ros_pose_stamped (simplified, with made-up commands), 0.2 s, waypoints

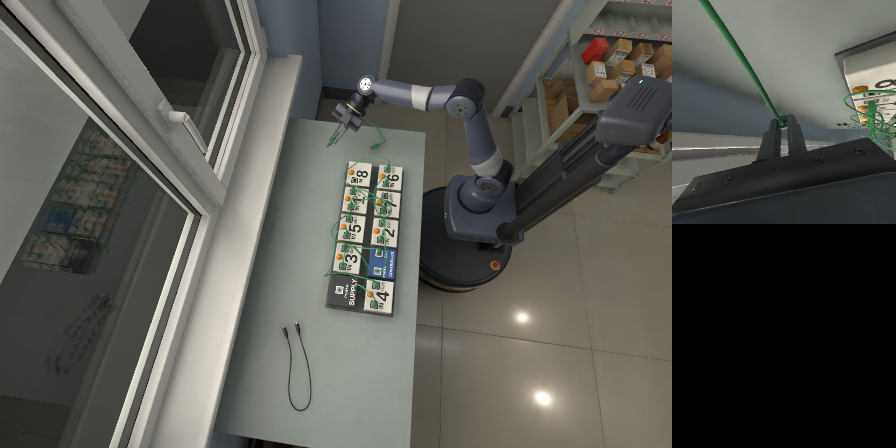R 679 -52 888, 50 62 -60, -86 42 -28, 12. Base. Camera 565 715 1935, 5 -38 -93, -99 -13 -1
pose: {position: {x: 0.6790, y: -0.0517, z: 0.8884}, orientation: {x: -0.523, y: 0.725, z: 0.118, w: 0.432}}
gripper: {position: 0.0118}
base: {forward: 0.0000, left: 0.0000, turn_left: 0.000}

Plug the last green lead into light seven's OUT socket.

pose: {position: {x: 0.6682, y: -0.0426, z: 0.9073}, orientation: {x: -0.623, y: 0.647, z: 0.076, w: 0.433}}
gripper: {position: 0.0003}
